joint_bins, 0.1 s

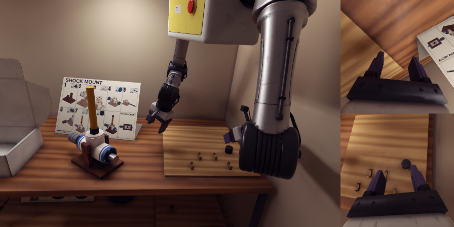R joints -19 26 -41 111 47 -48 119, 173 -29 122, 3 74 -67, 100 -4 0, 61. L joints 6 29 -120 119 8 -101 150, -117 150 129, -18 28 -94, -50 80 34, 60. Torso joints 734. Base. Camera -355 -631 539, 33 86 -39, 94 -34 6

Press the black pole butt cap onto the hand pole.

132 124 127 119 130 132 125 165 128 128 128 128 128 128 128 163 128 128 128 128
